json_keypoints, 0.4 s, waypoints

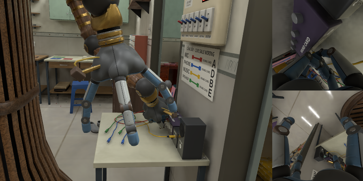R 398 -458 1048, 25 0 -97, 1 100 0, 195, tips 0 -110 179, 109 0 179, 0 109 179, -109 0 179. L 607 15 817, 42 47 -77, 2 -86 -51, 2, tips 0 -2 166, -27 0 110, -1 -24 168, 15 0 140. Base. Camera 356 -945 1248, 11 96 -26, 99 -10 4
{"right": {"points": [367.6, -458.6, 1164.3, 397.4, -566.2, 1047.9, 398.7, -350.8, 1048.6], "thumb": [0.0, -109.6, 178.9], "index": [109.4, 0.0, 179.0], "middle": [0.0, 109.4, 179.0], "ring": [-109.4, 0.0, 179.0]}, "left": {"points": [556.6, -42.0, 910.3, 607.4, 5.3, 811.8, 607.1, 23.9, 823.0], "thumb": [0.0, -2.3, 165.6], "index": [-26.8, 0.0, 110.2], "middle": [-0.9, -23.5, 167.6], "ring": [14.8, -0.1, 139.6]}, "base": [0.0, 0.0, 0.000]}

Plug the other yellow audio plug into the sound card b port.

{"right": {"points": [367.6, -458.8, 1164.3, 397.3, -566.3, 1047.8, 398.6, -350.9, 1048.5]}, "left": {"points": [559.0, -40.8, 907.8, 610.3, 7.2, 810.0, 610.1, 24.3, 820.3], "thumb": [0.0, -16.7, 151.1], "index": [-25.7, 0.0, 113.7], "middle": [0.2, -3.3, 154.0], "ring": [21.7, -0.1, 127.7]}, "base": [0.1, 0.0, 0.000]}
